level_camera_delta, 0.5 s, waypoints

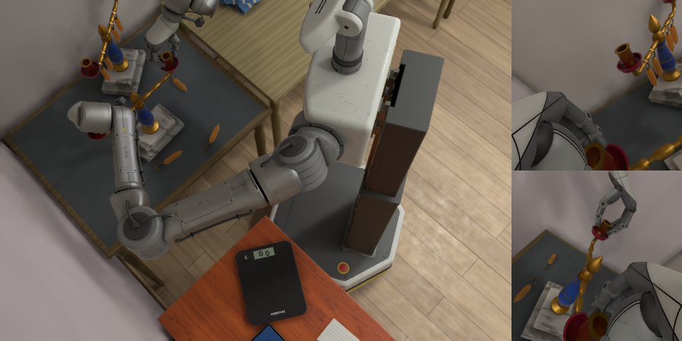R -361 1409 951, -1 100 0, -81 -1 -58, 27, tips 15 30 134, 25 73 136, 6 73 136, -11 66 131. L -558 1407 725, 0 100 0, 78 0 -63, 27, tips 15 -29 133, 25 -72 136, 6 -74 136, -11 -67 132. Base. Camera 1702, -6 92 38, 100 7 0

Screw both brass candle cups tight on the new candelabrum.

R500500500500501499496t500503501i500495500m501497500r500502500 L499500500500501500496t500497501i500503500m500504500r500502500 B500500500
